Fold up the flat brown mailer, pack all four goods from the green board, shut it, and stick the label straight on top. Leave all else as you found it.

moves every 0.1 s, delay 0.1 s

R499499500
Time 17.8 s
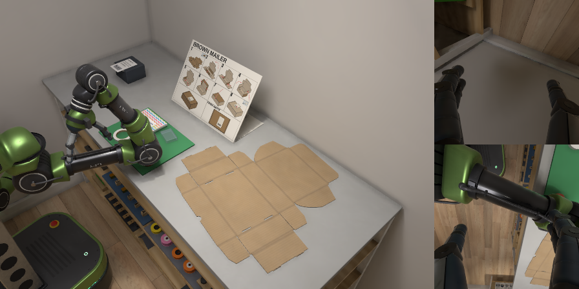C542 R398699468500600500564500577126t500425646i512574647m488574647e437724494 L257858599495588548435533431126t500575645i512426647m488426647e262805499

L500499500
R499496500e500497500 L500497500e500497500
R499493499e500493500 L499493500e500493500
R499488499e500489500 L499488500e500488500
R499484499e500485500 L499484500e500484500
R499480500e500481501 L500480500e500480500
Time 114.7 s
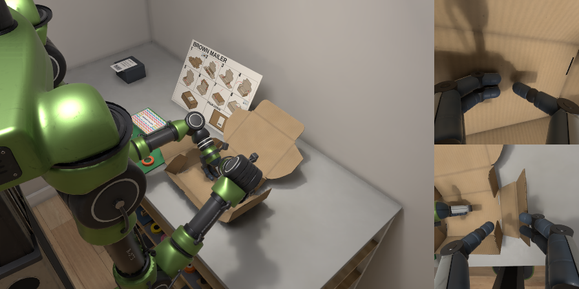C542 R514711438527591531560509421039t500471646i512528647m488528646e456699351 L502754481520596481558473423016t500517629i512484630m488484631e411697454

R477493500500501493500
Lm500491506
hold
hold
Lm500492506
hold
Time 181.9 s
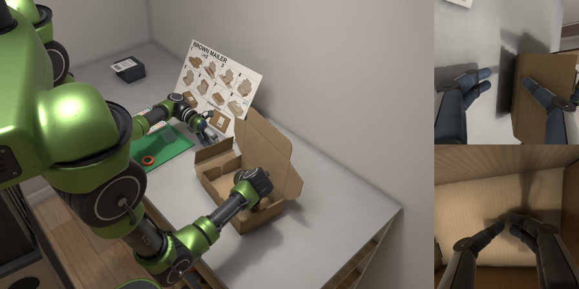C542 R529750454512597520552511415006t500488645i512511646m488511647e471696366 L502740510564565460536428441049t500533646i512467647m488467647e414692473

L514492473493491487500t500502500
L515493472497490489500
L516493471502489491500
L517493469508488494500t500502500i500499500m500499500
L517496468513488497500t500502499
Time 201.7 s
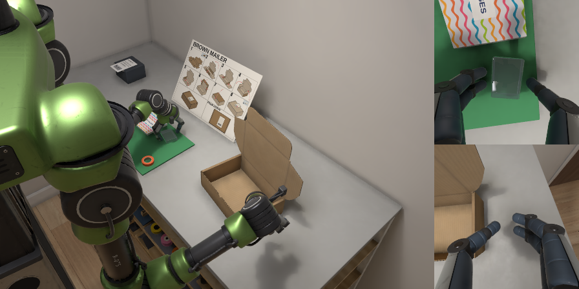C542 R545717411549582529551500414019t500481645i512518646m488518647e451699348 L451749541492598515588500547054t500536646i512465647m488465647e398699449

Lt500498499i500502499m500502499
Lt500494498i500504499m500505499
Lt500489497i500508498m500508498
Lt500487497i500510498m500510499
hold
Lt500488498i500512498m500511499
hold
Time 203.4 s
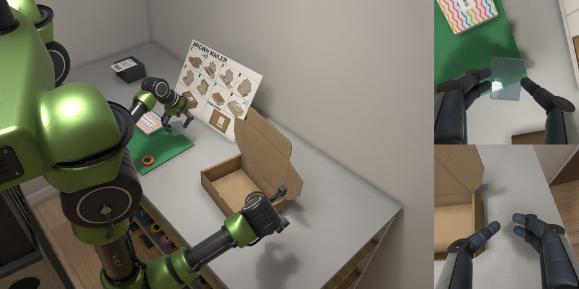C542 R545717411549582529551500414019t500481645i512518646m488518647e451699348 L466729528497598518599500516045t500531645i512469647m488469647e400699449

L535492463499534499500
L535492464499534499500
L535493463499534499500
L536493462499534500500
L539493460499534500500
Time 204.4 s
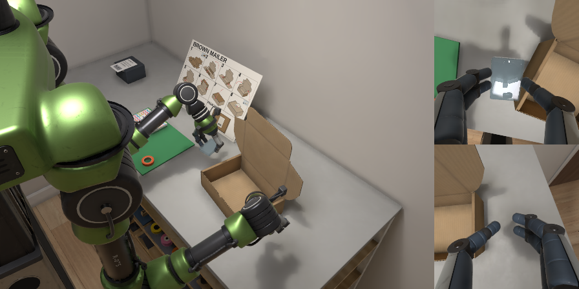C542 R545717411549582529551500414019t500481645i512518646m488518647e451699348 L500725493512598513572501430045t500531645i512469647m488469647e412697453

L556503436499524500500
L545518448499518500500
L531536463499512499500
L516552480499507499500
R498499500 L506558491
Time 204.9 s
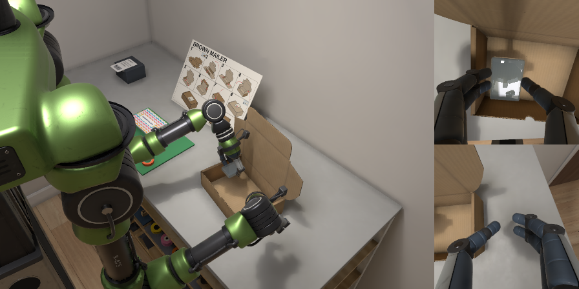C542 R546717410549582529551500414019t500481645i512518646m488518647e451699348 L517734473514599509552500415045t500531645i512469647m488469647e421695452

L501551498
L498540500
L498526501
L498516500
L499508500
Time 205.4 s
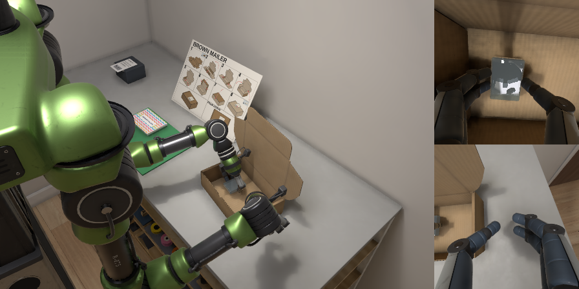C542 R545717411549582529551500414019t500481645i512518646m488518647e451699348 L518750472515599509551500414045t500531645i512469647m488469647e420695452

L499503500
hold
hold
Lt500494499i500505499m500505499
Lt500499500i500500501m500500501
Lt500501500i500498500m500498500
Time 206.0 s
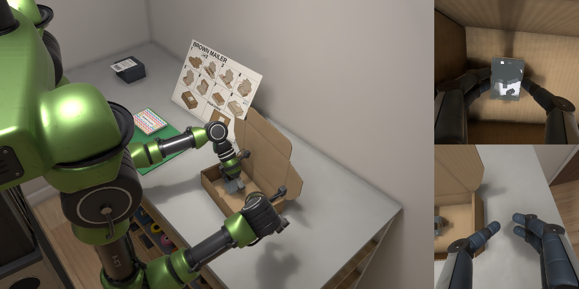C542 R545717411549582529551500414019t500481645i512518646m488518647e451699348 L518750472515599509552500414046t500531645i512469647m488469646e420695452

Lt500502500i500497500m500497500
Lt500503500i500496500m500495500
Lt500506500i500495500m500493500
Lm500493501
Lm500493501
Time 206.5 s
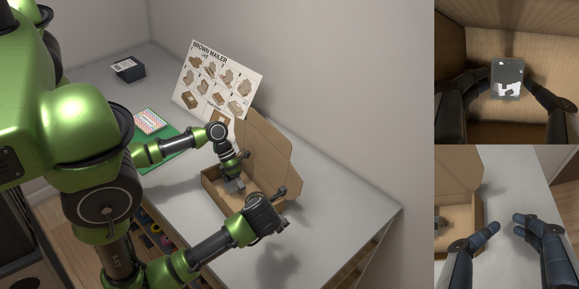C542 R545717411549582529551500414019t500481645i512518646m488518647e451699348 L518751472515599509552500414056t500538646i512463647m488465646e420695452

Lt500501500i500499500m500494501
Lm500494500
L498494500m500494500
L498482500
L497465498m500499500
L494448497m500503500
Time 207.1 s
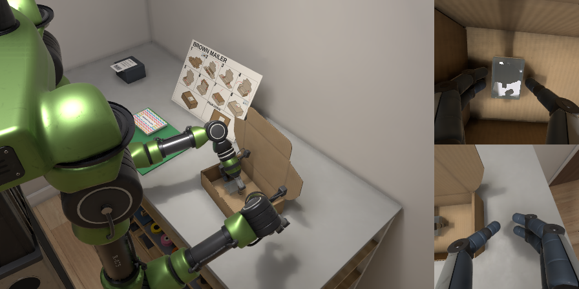C542 R545717411549582529551500414019t500481645i512518646m488518647e451699348 L518748473515598509552500414061t500539646i512462647m488459647e419696452

L487441502t500501500i500499500m500503500
L477443515500500501500
L465456531499500503500
L456472547498500504500
L448485555498499504500
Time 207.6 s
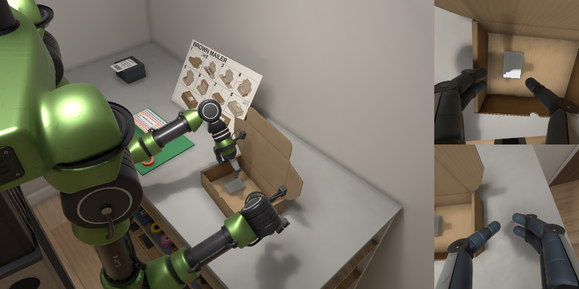C542 R545717410549582530551500414019t500481645i512518646m488518647e451699348 L510727478514599508552500414061t500539646i512462647m488461647e417696454

L441492556497497504500
L433497547497493504500
L426500533497488505500
L421503516497483505500
L418506503497479504500
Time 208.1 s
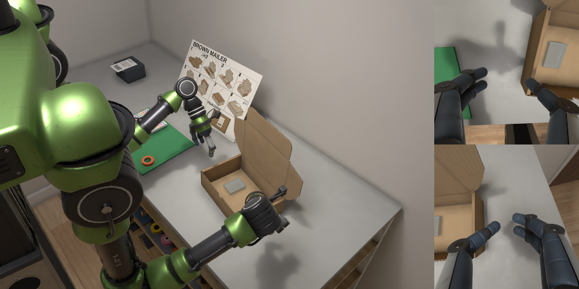C542 R545717411549582529551500414019t500481645i512518646m488518647e451699348 L485725497509600505559499419061t500539646i512462647m488461647e406698453

L417508494497476504500
L416508490497475504500
L417510491497476504500
L419513496497477504500
L430521508497481503500
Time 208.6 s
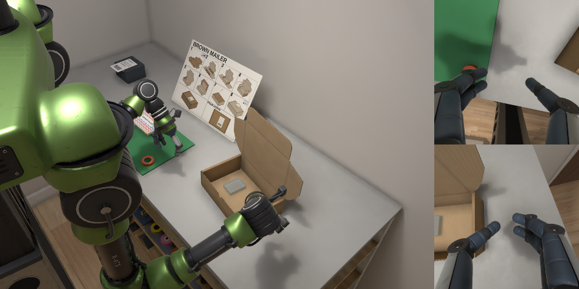C542 R545717411549582530551500414019t500481645i512518646m488518647e451699348 L451728495503600502581499442061t500539646i512462647m488461647e389699434

L446530524498487503500
L464530529499493502500
L480522522
L491511512
hold
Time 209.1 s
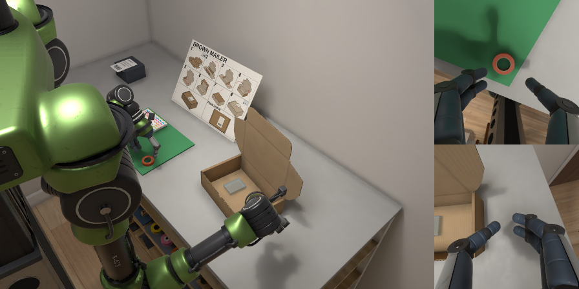C542 R545717411549582529551500414019t500481645i512518646m488518647e451699348 L434737503501600500589499455061t500539646i512462647m488461647e391699431

hold
hold
L500508499
L501517500
L501524500
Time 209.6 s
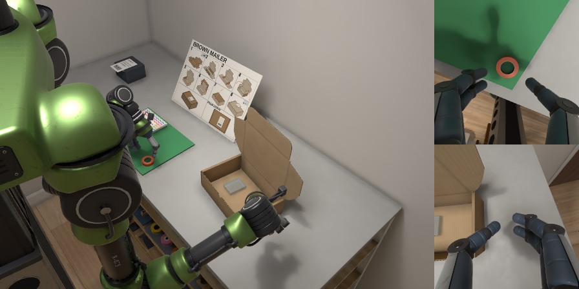C542 R545717411549582529551500414019t500481645i512518646m488518647e451699348 L433739504500600500589500455061t500539646i512462647m488461647e391699431

L501526500
L500524499
L500520499t500496500i500504500m500504500
L500514499t500488500i500512500m500512500
L499508500t500488500i500512500m500512500
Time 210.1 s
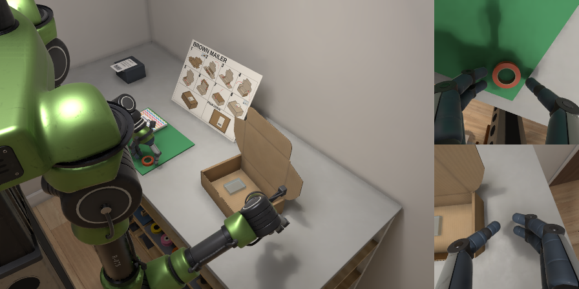C542 R545717411549582529551500414019t500481645i512518646m488518647e451699348 L434749504500600500589500455058t500538646i512463647m488463647e390699430

L499504500t500496500i500503500m500504500
Lt500497499i500503499m500502499
Lt500493498i500505499m500503499
Lt500491498i500507499m500505499
Lm500505499
Lt500492498i500509498m500506499
hold
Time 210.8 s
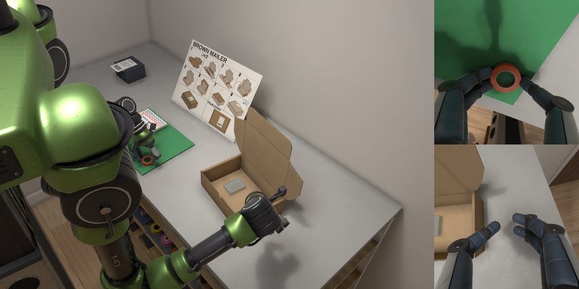C542 R545717411549582529551500414019t500481645i512518646m488518647e451699348 L434750504500600500589500455040t500528645i512470646m488473646e390699430

hold
L503489499
L508476500
L521460500
L535450500500502500500
L553452497500508500500
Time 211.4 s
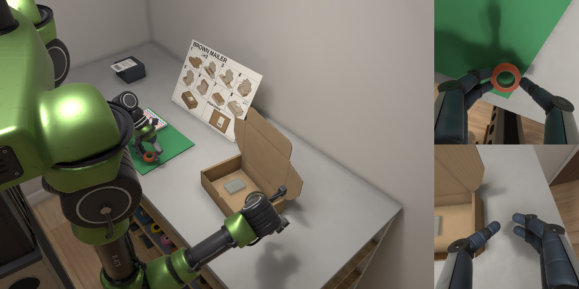C542 R545717411549582529551500414019t500481645i512518646m488518647e451699348 L439740504500600500589500454040t500528645i512471646m488473646e391699434

L568459494500515500500
L579470491499521500500
L584478487499524499500
L585484478499525499500
L582487467499524499500
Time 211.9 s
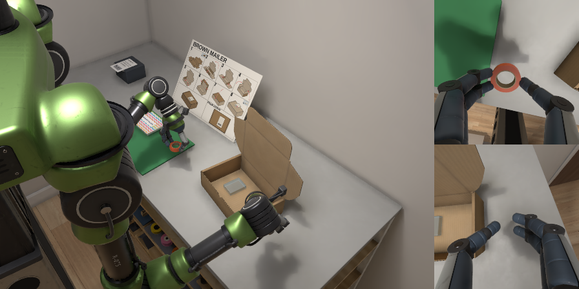C542 R545717411549582529551500414019t500481645i512518646m488518647e451699348 L470728500499600500574501432040t500528645i512471646m488473646e402699451

L573491452500520499500
L564494439500516499500
L555497428500513499500
L549501426499511499500
L539518436499508499500
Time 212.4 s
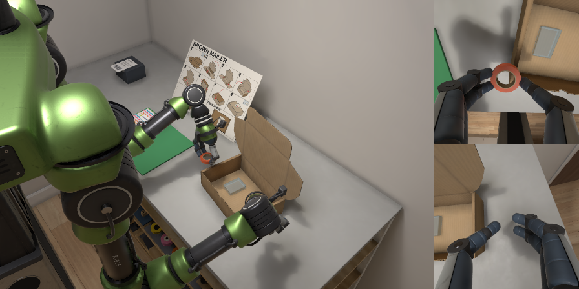C542 R545717411549582529551500414019t500481645i512518646m488518647e451699348 L497725477499600501556501417040t500528645i512471646m488473646e414697453

L528535453499505499500
L516552472499503499500
L506560486
L501555495
L498543499
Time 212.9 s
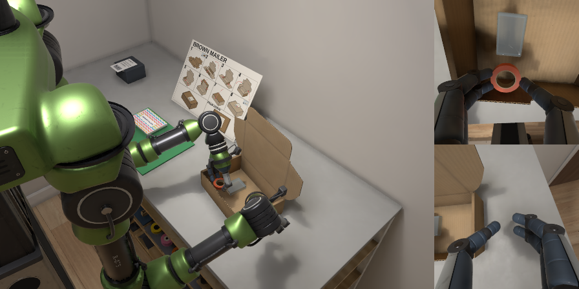C542 R545717411549582529551500414019t500481645i512518646m488518647e451699348 L504743464499600500552500414040t500528645i512471646m488473646e415697450

L498528500
L498517500
L499509500
hold
hold
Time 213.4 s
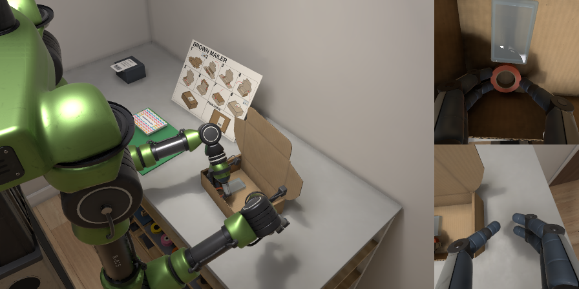C542 R545717411549582529551500414019t500481645i512518646m488518647e451699348 L504751464500600500552500415040t500528645i512471646m488473646e414697449

hold
Lt500494499i500506499m500504499
Lt500498500i500502500m500501500
Lt500501500i500499500m500499500
Lt500502500i500498500m500498500
Lt500503500i500496500m500496500
Lt500504500i500495500m500495500
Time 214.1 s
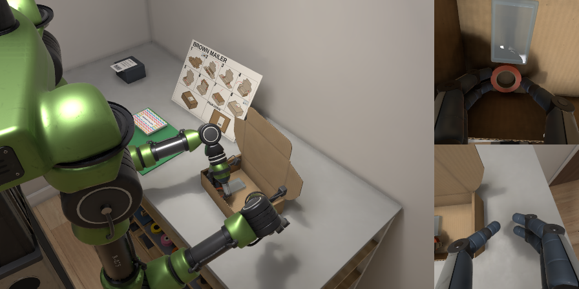C542 R545717411549582529551500414019t500481645i512518646m488518647e451699348 L504751464500600500552500414043t500531645i512470646m488471646e414697449

Lt500506500i500494500m500494500
Li500494500m500495500
Lt500503500i500494500m500495500
Li500495501m500496501
L499497500
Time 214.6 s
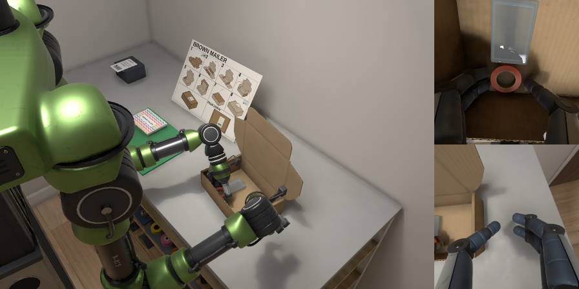C542 R545717411549582529551500414019t500481645i512518646m488518647e451699348 L504751464500600500552500414055t500537645i512463646m488465646e414697449

L499486500i500498501m500497501
L499471500i500500501m500499500
L499451500i500503500m500501500
L498438503t500506501i500498500m500496500
L491439520501500499500t500514500i500489499m500488499
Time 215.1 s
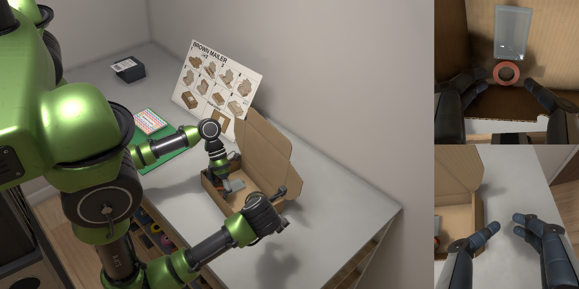C542 R545717411549582529551500414019t500481645i512518646m488518647e451699348 L504741464500600500552500415057t500537645i512462647m488463647e415697450

L484450540502500497500t500518500i500483500m500483500
L476467561503500496500
L470481573503499495500
L461490576503496496500
L451495573503492497500
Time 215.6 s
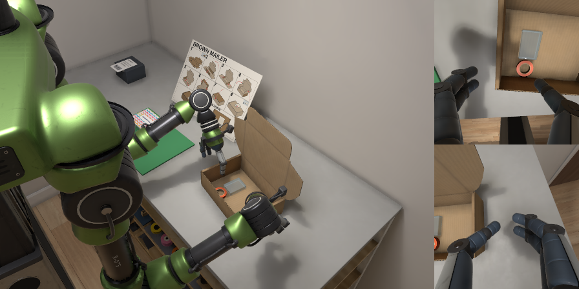C542 R545717411549582530551500414019t500481645i512518646m488518647e451699348 L497725484506600503552499415092t500555645i512446647m488446647e414696455

L439499562502487498500
L429501550500481499500
L421504540499477501500
L417505534499474502500
L416505531498473502500
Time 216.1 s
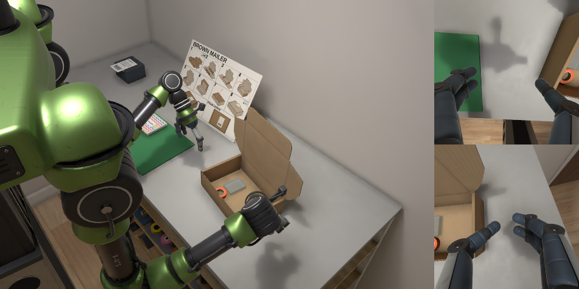C542 R545717411549582530552500414019t500481645i512518646m488518647e451699348 L471725508507600504570498428093t500555645i512445647m488446647e402698453

L416505529498472503500
L416505529498472503500
L415506529498472503500
L415506529498471502500
L415506530498471502500
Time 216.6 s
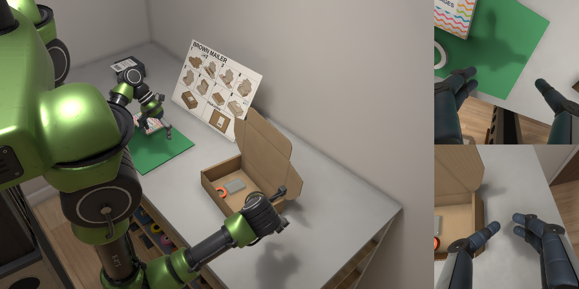C542 R545717411549582530551500414019t500481645i512518646m488518647e451699348 L437727520503600503592498460093t500555645i512445647m488446647e396699447

L418508532498473503500
L423513536498476503500
L437523543498483502500
L454530546499489502500
L472526536
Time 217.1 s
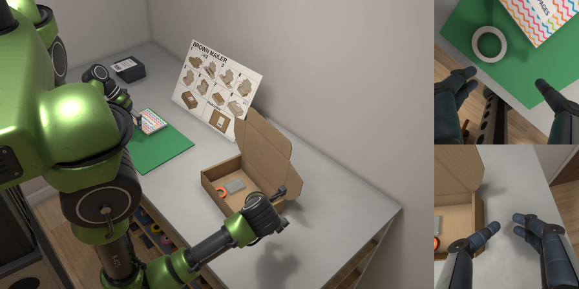C542 R545717411549582530551500414019t500481645i512518646m488518647e451699348 L407732535501600500600499492093t500555645i512445647m488446647e393699455

hold
hold
L499501501
hold
hold
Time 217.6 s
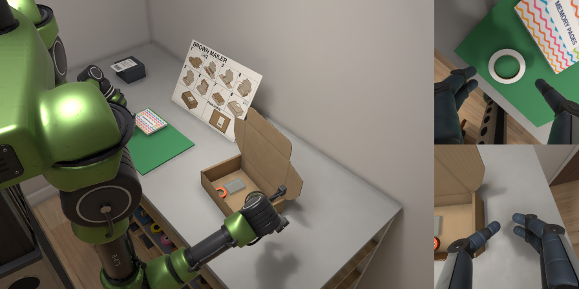C542 R545717411549582529551500414019t500481645i512518646m488518647e451699348 L402738542500600500600500495093t500555645i512445647m488446647e393698459

L500508500
L500517500
L500524500
L500525500
L500523499
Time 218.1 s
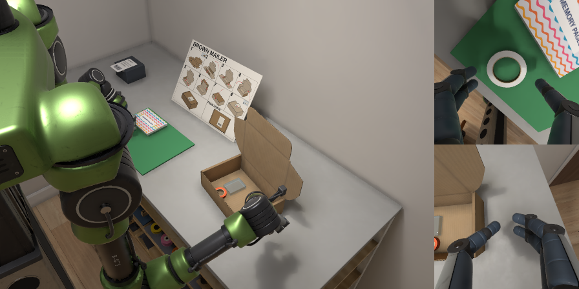C542 R545717411549582529551500414019t500481645i512518646m488518647e451699348 L402743543500600500600500495093t500555645i512445647m488446647e393698458

L500519499t500496500i500503500m500503500
L500514499t500488500i500510500m500511500
L499509499t500488500i500510500
Lt500495500i500511500m500510500
Li500504500m500504500
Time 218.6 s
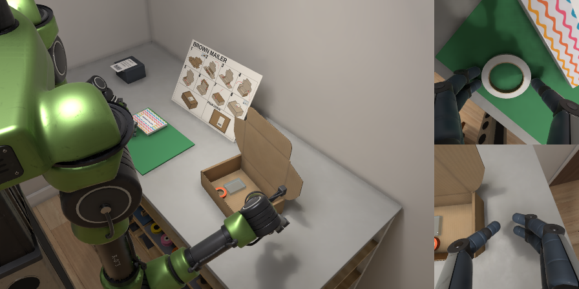C542 R545717411549582529551500414019t500481645i512518646m488518647e451699348 L402750543500600500600500495075t500546645i512453647m488454647e393698458

Lt500497500i500500499m500501500
L500501499t500492500i500501500m500502500
Lt500488500i500504500m500505500
Lt500490499i500506500m500506500
Lt500491499i500508500m500508500
Li500509500m500509500
hold
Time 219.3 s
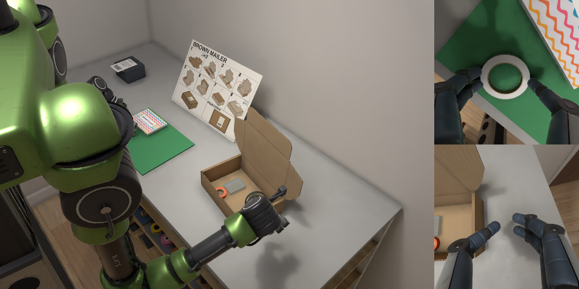C542 R545717411549582529551500414019t500481645i512518646m488518647e451699348 L402750543499600500600501495071t500543645i512454647m488455647e393698458

hold
L503490499
L508477500
L521461500
L536451499500502499500
L553454490500506500500
L566462480500511500500
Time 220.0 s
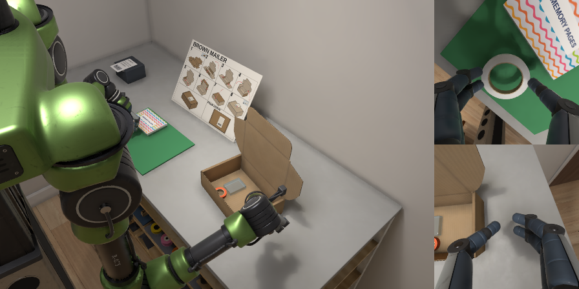C542 R545717411549582529551500414019t500481645i512518646m488518647e451699348 L410738543500600500600500494071t500543645i512455647m488456647e394698459

L574474469500516500500
L578484463499519499500
L579490459499521499500
L579492457499522499500
L579493456500523499500
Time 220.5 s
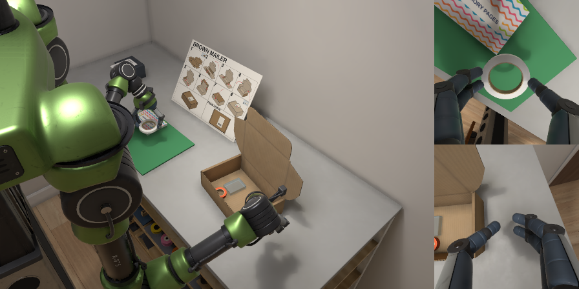C542 R545717411549582529551500414019t500481645i512518646m488518647e451699348 L440729531499600500596501471071t500543645i512455647m488456647e399698457

L580493456500523499500
L580493457500523499500
L580493456499522499500
L579494454499521499500
L576494450499520499500
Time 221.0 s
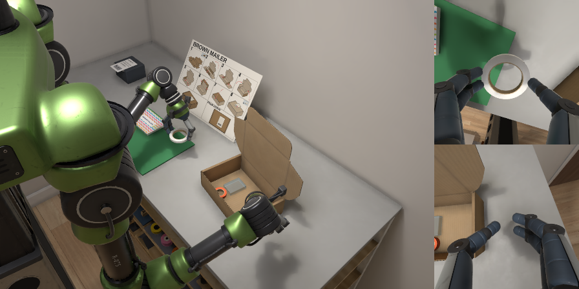C542 R545717411549582529551500414019t500481645i512518646m488518647e451699348 L472727513499600501582501443071t500543645i512455647m488456647e409697459

L571496444499518499500
L565496437499516499500
L559498431500513499500
L554499427500512499500
L552500425500511499500
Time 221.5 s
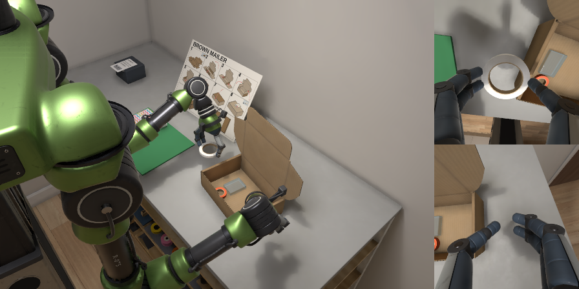C542 R545717411549582529551500414019t500481645i512518646m488518647e451699348 L500725489499600501567501425071t500543645i512455647m488456647e420695457

L551500424499510499500
L551500424499510499500
L549503427499509499500
L540517439499508499500
L529535455499506499500
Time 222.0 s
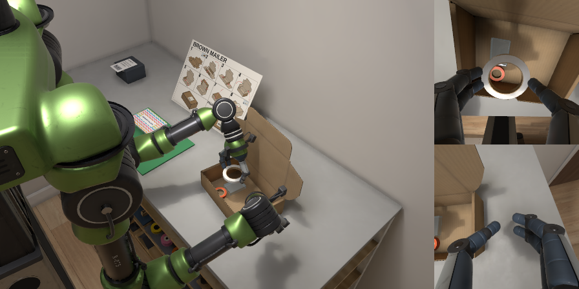C542 R545717411549582529551500414019t500481645i512518646m488518647e451699348 L521726459499600500555501417071t500543645i512455647m488456647e431691451

L516552474
L507559489
L501553497
L499542501
L499528501
